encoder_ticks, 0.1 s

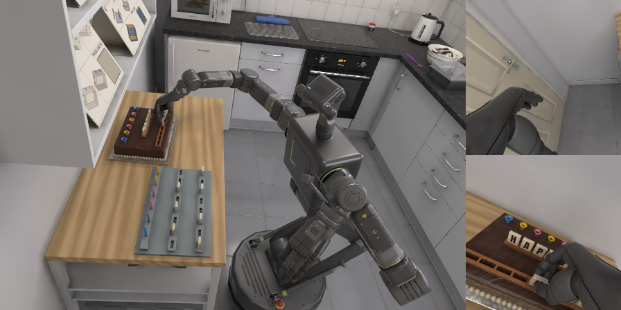R joints 104 76 -86 94 -104 62 -135, 558 -443 104, 11 20 -97, 94 -34 4, 6, tips 15 36 125, 25 56 126, 7 58 125, -10 43 56, -22 41 51. L joints 130 87 -71 119 85 -112 51, 342 431 259, 0 -1 -100, -91 -42 0, 96, tips 15 12 123, 21 -106 124, 4 -106 125, -13 -107 122, -28 -104 102. Torso joints 207. Base. Camera 726 831 999, -30 -71 -64, -95 28 12
3231,2912,1067,3122,862,2758,517,6,15,36,125,25,56,126,7,58,125,-10,43,56,-22,41,51,3523,3034,1236,3408,3020,773,2623,96,15,12,123,21,-106,124,4,-106,125,-13,-107,122,-28,-104,102,207,0,0,2048

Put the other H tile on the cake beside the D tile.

3231,2913,1067,3123,862,2758,518,10,15,34,125,25,59,126,7,61,125,-10,43,56,-21,41,52,3523,3034,1236,3408,3020,773,2623,96,15,12,123,21,-106,124,4,-106,125,-13,-107,122,-28,-104,102,207,0,0,2048
